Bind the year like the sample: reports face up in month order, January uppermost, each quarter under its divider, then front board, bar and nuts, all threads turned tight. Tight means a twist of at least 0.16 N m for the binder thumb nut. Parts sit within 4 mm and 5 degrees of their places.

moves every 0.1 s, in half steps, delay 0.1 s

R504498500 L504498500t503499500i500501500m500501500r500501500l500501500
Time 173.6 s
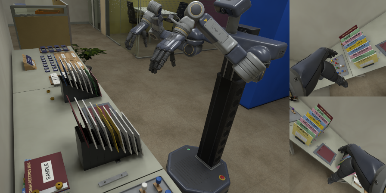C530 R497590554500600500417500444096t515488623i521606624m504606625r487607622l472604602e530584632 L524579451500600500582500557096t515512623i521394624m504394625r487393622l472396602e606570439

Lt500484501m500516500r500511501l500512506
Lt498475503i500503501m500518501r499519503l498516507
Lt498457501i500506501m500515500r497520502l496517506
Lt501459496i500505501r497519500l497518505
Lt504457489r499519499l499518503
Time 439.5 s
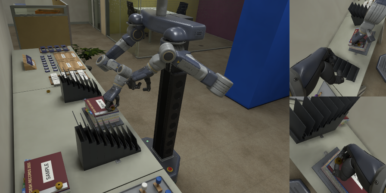C530 R464675511501600499434500425010t517529607i518563608m506546562r490543556l478542551e443638596 L501620471500600500599500487023t517480606i517427608m506457574r490460566l479461560e595604468

R504498504502572504500
R502498502502544502500
R502498502502532500500
R502498504502530500500
R506498500500528500500e497478464
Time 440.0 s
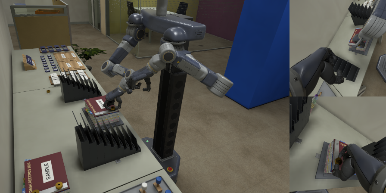C530 R465675511501600499401500487010t517529607i518563608m506546562r490543556l478542551e452640581 L501620471500600500599500487023t517480606i517427608m506457574r490460566l479461560e595604468

R504498500500528500500e453428445
R502498502502530502500e451418443
R500498504504544500500e471416436
R500498504502562500500e487414432
R500496502502568500500e501426440
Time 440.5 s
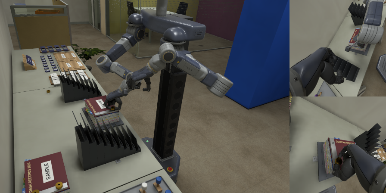C530 R465675511500600499402500518010t518529607i518563608m506546562r490543556l478542551e445624568 L501620471500600500599500487023t517480606i517427608m506457574r490460566l479461560e595605468

R500496502502544500500
Re504486486
hold
R500498504500502500500
hold
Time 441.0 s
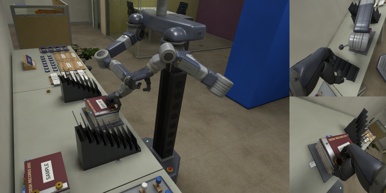C530 R465675511500600500412500548010t518529607i518563608m506546562r490543556l478542551e446615560 L501620471500600500599500487023t517480606i517427608m506457574r490460566l479461560e595604468

R500498502
R500498502500498500500t500504498i501494497
R500498502500488500500t500501499i500498499
R500498502500472500500t500499500i500501500
R498498502500448500500t500498500i500502500
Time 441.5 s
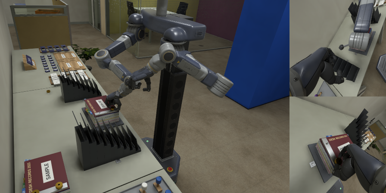C530 R465675511500600500411500546010t518529607i518563608m506546562r490543556l478542551e445615560 L501620471500600500599500487023t517480606i517427608m506457574r490460566l479461560e595604468

R498498502500424500500t500496501i500503500e460470525
R500498504500406500500t499495501i499504499
R500500504500396500500t498494500i499506500m500499505r500499502l500499504e441450547
R500500502500392498500t498496499m500499506r500498506l500499503
R500498502500392498500t500499499i500502500m500500506r500499504l501498506e441438567
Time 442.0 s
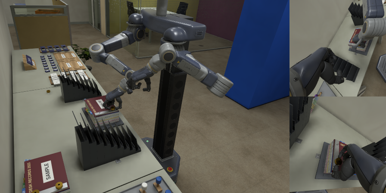C530 R465675511500600499404500473019t517523608i517569608m506545563r490543557l478541551e434606569 L501620471500600500599500487023t517480606i517427608m506457574r490460566l479461560e595604468

R500498502500392500500t500501499m500500506l500499502
R500498500500392500500m500499505r500500502l501498503e457430569
R502498500500394498500m500499504l501499503e471418552
R502498500500398498500r500500502e488406524
R500498500498408498500m500500501r500500502
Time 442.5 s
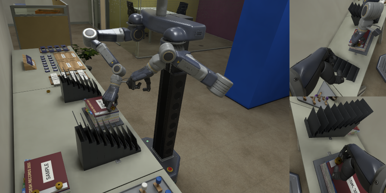C530 R465675511500600501473501404020t517522606i517571608m506544573r490541562l479539557e421587585 L501620471500600500599500487023t517480606i517427608m506457574r490460566l479461560e595605468

R500498498498418498500m500500501r500500502l500500501
R500496494496426498500r500500502
R500490490496448498500e553426433
R500492496498470498500r500499501e522476474
R502500506502480500500r500499501e504500494
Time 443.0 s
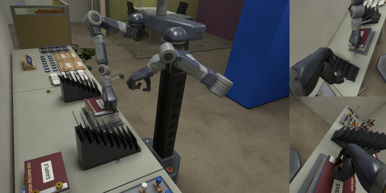C530 R465674510500600499544499410020t517522606i517571608m506544574r490541565l479539559e430561574 L501620471500600500599500487023t517480606i517427608m506457574r490460566l479461560e595604468

R498500504500482500500
R500500502500482500500
R502498500500482500500
R504498500500480500500
R502498500500480500500
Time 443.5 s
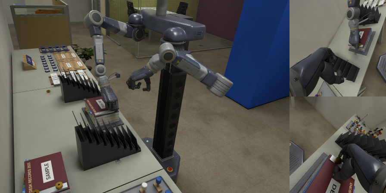C530 R465675511500600500560500420020t517522606i517571608m506544574r490540566l479539559e431561572 L501620471500600500599500487023t517480606i517427608m506457574r490460566l479461560e595604468

R502500502500482500500e498508498
R500500502498482500500
R500498502498482500500
R502498502500458500500e500516492
R506498502500420500500e494548488
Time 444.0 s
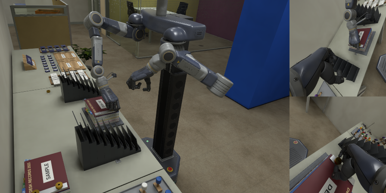C530 R465675510500600500573500432020t517522606i517571608m506544574r490540566l479539559e431562571 L501620471500600500599500487023t517480606i517427608m506457574r490460566l479461560e595604468

R502500502500426500500e492554490
R496500504502466500500
hold
hold
R504498504500500500500
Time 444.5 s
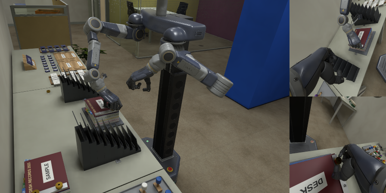C530 R465675510500600500595500470020t517522606i517571608m506544574r490540566l479539559e430570569 L501620471500600500599500487023t517480606i517427608m506457574r490460566l479461560e595604468

hold
hold
R502500502
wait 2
Rt500501500i500499500
R500500502500504500500t500505500i500495500
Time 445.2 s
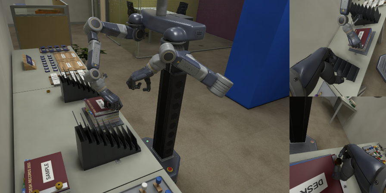C530 R465675511500600501595500470020t517522606i517571608m506544574r490540566l479539559e431570569 L501620471500600500599500487023t517480606i517427608m506457574r490460566l479461560e595604468

R500500502500508500500t501505500e492506512
R500498504500512500500i501495500e490504516
R500498504498514500500i501495500
R500498502498518500500t500501500i501495500e488504520
R502498502500526500500t500502500i500500499
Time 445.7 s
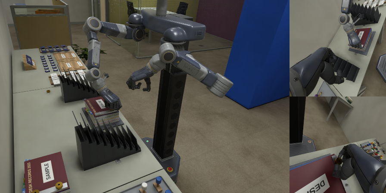C530 R465675511500600500592500461011t518528606i518565608m506544574r490540566l479539559e429570572 L501620471500600500599500487023t517480606i517427608m506457574r490460566l479461560e595605468

R500500502500544500500t500499500i500499499
R498500502500560500500t500502499i500497498m500500499r500500499l500501500
R500500504500582500500t501504498i501493498m500500497r500500497l501501498
R502498502500600500500t501506497i501493497
R502498500498608500500m500500497r500500497l501501497
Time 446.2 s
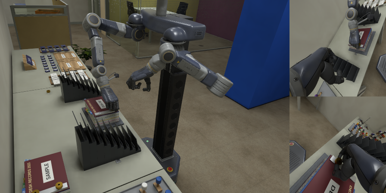C530 R465675511501600501556500417010t517528606i518563607m506544572r490540564l479539558e427566576 L501620471500600500599500487023t517480606i517427608m506457574r490460566l479461560e595604468

R500498500498608502500t501507498i501493498m500500497r500500497e529482462
R500498500498608502500m500500497l500500498e510520472
R500498502500606502500m500500497r500500497l500500498e496556480
R500500502502606500500e494580478
R500500504502608500500i501493497m500500497r500501497l500501498
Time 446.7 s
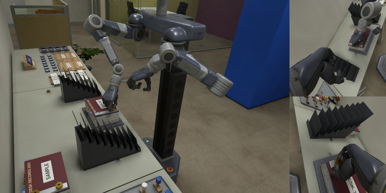C530 R465675511501600499468499405009t518529607i518563608m506544568r490540561l479540555e431567570 L501620471500600500599500487023t517480606i517427608m506457574r490460566l479461560e595605468

R502500504502610502500
R502500502502610502500m500500497r500501498l500501498e541562443
R502500502500608500500
R502500502500608500500e545554457
R502500504502610500500m500501498r500501499l500501499e547538459
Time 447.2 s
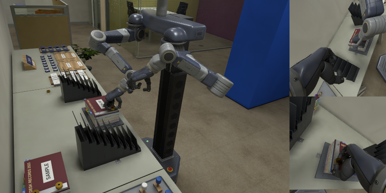C530 R465675511501600499401500489009t518529607i518563608m506544564r490541557l478541552e437586558 L501620471500600500599500487023t517480606i517427608m506457574r490460566l479461560e595605468

R502500502502604502500e541532469
R502500502500568502500
Rt500506497r499501499
hold
hold
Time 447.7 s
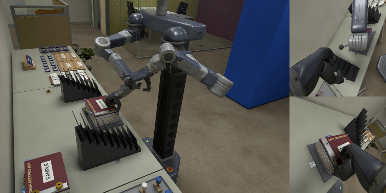C530 R465675511499600500413499549010t518529607i518563608m506545562r490542556l478542551e445593552 L501620471500600500599500487023t517480606i517427608m506457574r490460566l479461560e595604468

R500500504500500500500
hold
R500500502500494500500t500504498i501496498
R500500502500484500500t500501500i500499500
R500500504498464500500t500498500i500501500e490480504
R500500504498438500500t500497501i500502500
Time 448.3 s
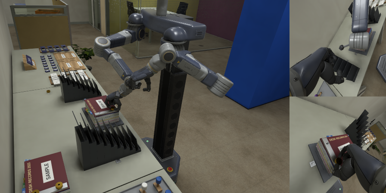C530 R465675511500600500410499544010t518529607i518564608m506545562r490543556l478542551e445593552 L501620471500600500599500487023t517480606i517427608m506457574r490460566l479461560e595604468

R498500502500416500500t499496500i500503500e474462520
R498498500500400500500t499493500i499507499m500499502r500499502l500499501
R500498502500394500500t499495501m500499506r500499504l500498503e459448539
R500498502500392500500t499498499m500500507l501498506
R500498502500392500500i500501500m500500506r500499506l501499503
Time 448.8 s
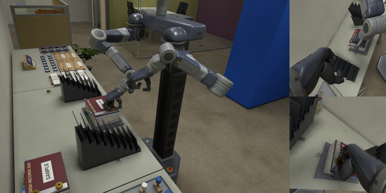C530 R465675511500600500406500466020t517522607i517571608m506544565r490542558l478541552e437582559 L501620471500600500599500487023t517480606i517427608m506457574r490460566l479461560e595604468

R500500500500392498500t500501499m500500506
R500498500500390498500r500499505l500500502e467450563
R500498500498390500500m500500503r500500502e481444550
R502498500498392500500r500500502
R500498498500392498500l500500501
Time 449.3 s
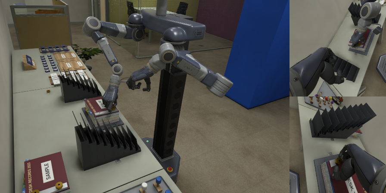C530 R465675511500600500483500402020t517522607i517572608m506544573r490540565l478540557e428569574 L501620471500600500599500487023t517480606i517427608m506457574r490460566l479461560e595605468

R500496496500392498500l501500501
R500496496498392498500e516490476
R502496498498390498500e500528484
R502498502500390498500l500499501e490558490
R500500504502414500500e492560490
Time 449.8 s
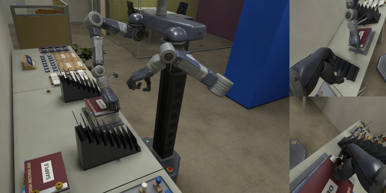C530 R465675510500600499576500435020t517522607i517572608m506544574r490540566l479540558e430564572 L501620471500600500599500487023t517480606i517427608m506457574r490460566l479461560e595604468

R498500504502458500500
hold
R502498504500498500500
hold
hold
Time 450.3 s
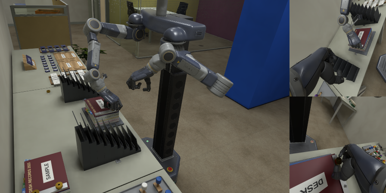C530 R465675511500600500596500470020t517522607i517572608m506544574r490540566l478539559e429572571 L501620471500600500599500487023t517480606i517427608m506457574r490460566l479461560e595605468

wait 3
R500500502
hold
hold
R502498502500504500500t500503500i500497500
R502498502500508500500t500505500i500495500e494506508
R500498502500512500500e492506512
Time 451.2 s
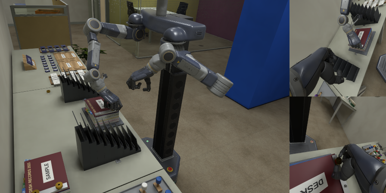C530 R465675511500600501595500468018t517524607i517570608m506544574r490540566l478539559e429572571 L501620471500600500599500487023t517480606i517427608m506457574r490460566l479461560e595605468

R500500502500514500500i500495500
R502498504500518500500i500495500
R500498502498528500500t500501500i500495500
R500500502498544500500t500502500i500501500
R500500504500560500500
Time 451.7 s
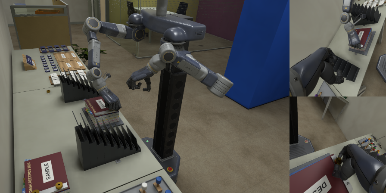C530 R465675510500600500586500450011t517528607i517564608m506544574r490540566l478539559e427571574 L501620471500600500599500487023t517480606i517427608m506457574r490460566l479461560e595605468

R500498504500582500500t501501499i501497499
R502498502500600500500t501503498i501492497m500500497r500500497l501501498
R504498502500606500500t501505497i501491496
R502498500498608502500t501506498m500500497r500500497l501501497e529480460
R498498500498608502500t501506498i501494498m500500497r500500497e506522476
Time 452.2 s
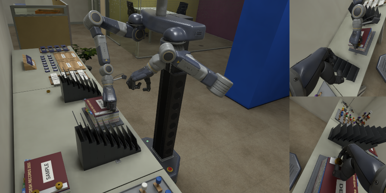C530 R465675511501600501528500404010t517528606i518563607m506544572r490540564l479540558e430561573 L501620471500600500599500487023t517480606i517427608m506457574r490460566l479461560e595605468

R498498504500606502500m500500497l500500498e492558486
R500500504500606502500m500500497r500500497l500500498e494584480
R500500502502608502500i501494497m500500497l500500498
R500498502502610500500m500500497r500501497l500501498
R502500502500610502500e541558445
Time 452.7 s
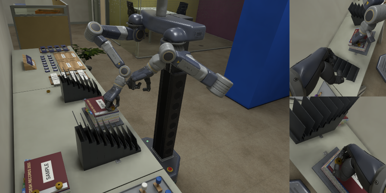C530 R465675511501600500425500434009t517529607i518563608m506544567r490540560l478540554e431576566 L501620471500600500599500487023t517480606i517427608m506457574r490460566l479461560e595605467

R502500502500608502500m500500497r500501497l500501498
R502498502500608500500e545554457
R502500502500610500500e545540461
R502500502500604500500m500501499r500501499l500501499e541530467
R502498502502568500500
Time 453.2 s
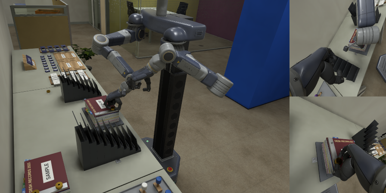C530 R465675511500600499405500531009t517529606i518563608m506544563r490541557l478541552e442590554 L501620471500600500599500487023t517480606i517427608m506457574r490460566l479461560e595604468

hold
hold
hold
R500498502498488500500t501504499i501495498r500501500
R500498502498472500500t500501499i500498499
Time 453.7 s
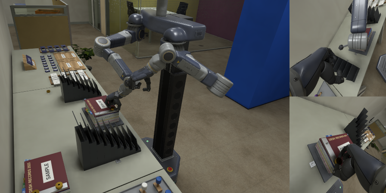C530 R465675511500600500412500548009t517530606i518563608m506545563r490542556l478542551e445593552 L501620471500600500599500487023t517480606i517427608m506457574r490460566l479461560e595604467

R500498502500448500500t500499500i500501500r500499500e488480508
R498500502500424502500t499498500i500502500r500499500
R498500502498406500500t499496500i500502500e470454524
R498500502500396500500t499496500i500503500
R498498502500392500500t499494501i499505500m500499505r500498502l500500502e457446545
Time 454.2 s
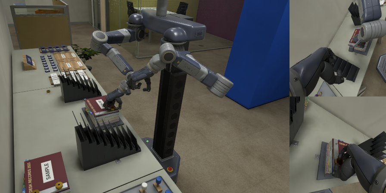C530 R465675511500600500401500484014t517526607i517566608m506545563r490542556l478542551e440586556 L501620471500600500599500487023t517480606i517427608m506457574r490460566l479461560e595605468

R500498502500390500500t499496500m500498507r500499506l501498504
R500498502500390500500t500499499m500499509l501497506
R502498502500392498500m500500506r500500504l500498503e459458569
R500498500498392498500m500501504r500500502l500500502e473448558
R500498500498390498500r500500502l500500502
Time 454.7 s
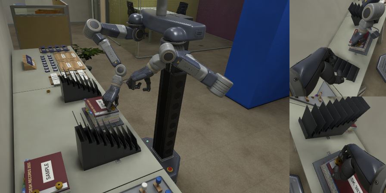C530 R465675511500600501464501407019t517523606i517571608m506543572r490540562l478540556e429573571 L501620471500600500599500487023t517480606i517427608m506457574r490460566l479461560e595605468

R500498500498390500500r500500502
R500498498498392498500m500500501r500500502
R500498498500392498500r500500502l501500501
R502496496500392498500e512506476
R504496498500392498500e494546488
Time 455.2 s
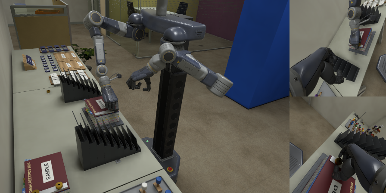C530 R465675510500600500563500422019t517523606i517571608m506544574r490540565l479540559e430562573 L501620471500600500599500487023t517480606i517427608m506457574r490460566l479461560e595605468

R500500504500398500500l500499501e490568488
R498500506500438500500
R500500506502480500500e498522496
hold
hold
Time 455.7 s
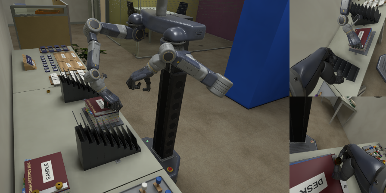C530 R465675510500600500596500470019t517523606i517571608m506544574r490540566l479539560e429572570 L501620471500600500599500487023t517480606i517427608m506457574r490460566l479461560e595604468

R500498502500504500500t501504501i501495500
R500498502500508500500
R500498502500512500500t501504500i501495499
R502500502498514500500t500503500i500495500
R502500504498520500500i501495500
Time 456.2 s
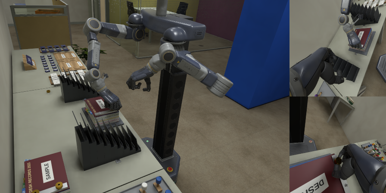C530 R465675510500600501593500464013t518527607i518566608m506544574r490540566l479539560e429572571 L501620471500600500599500487023t517480606i517427608m506457574r490460566l479461560e595605468

R500498504500528500500t500502500i501495500
R498498502500542500500t500500499i500498499
R498500502500560500500t500502498i500496497m500500497r500500498l500501498
R498500504500582500500t501505497i501494496r500500497l501500497
R498498504500600500500m500500497l501500497
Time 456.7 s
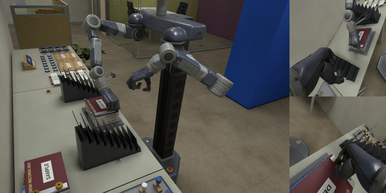C530 R465675510500600501571500429010t517528606i518563608m506544573r490540565l479539559e427568575 L501620471500600500599500487023t517480606i517427608m506457574r490460566l479461560e595605468

R500498502498608500500t501506498i501492497m500500497r500500497l501501497
R500496502498608500500m500500497r500500497l501500497e527482466
R500496502498606502500m500500497l500500498e510518474
R500498504500606502500m500500497r500500497l500500498e496554480
R500500504502606502500e498578474
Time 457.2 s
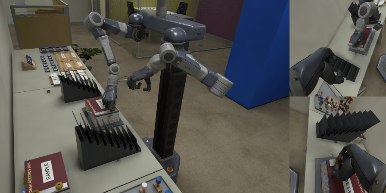C530 R465675511501600499477499403009t518529607i518563608m506544568r491540561l479539554e431563571 L501620471500600500599500487023t517480606i517427608m506457574r490460566l479461560e595605468

R500500504502608502500m500500497r499501497l500501498
R500498504502610502500
R502498504500610502500m500500497l500501498e539564447
R502498504500608502500
R502498504500608500500m500501498r500501499l500501499e543554459
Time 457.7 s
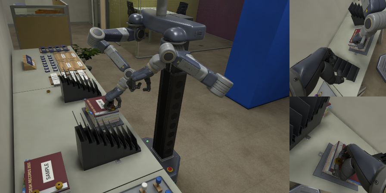C530 R465675511500600499405500470009t518529607i518563608m506544564r490541557l479541552e435583561 L501620471500600500599500487023t517480606i517427608m506457574r490460566l479461560e595604468

R502500504500610500500e545538461
R502498502500604502500e541530467
R500498502502566502500r500502499
R500498504500524500500
R500498504
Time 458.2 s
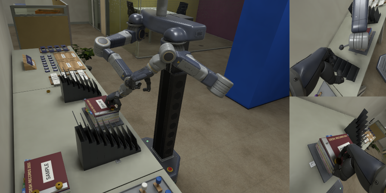C530 R465675511500600500412499548009t518529607i518563608m506545562r490542556l478542551e445593552 L501620471500600500599500487023t517480606i517427608m506457574r490460566l479461560e595605468

hold
R500498502500498500500t500504498i501494497
R500498502500490500500t500502499i500498499
R500498502500476500500t500499500i500501500
R498498504500450500500t500498500i500502500e486476508
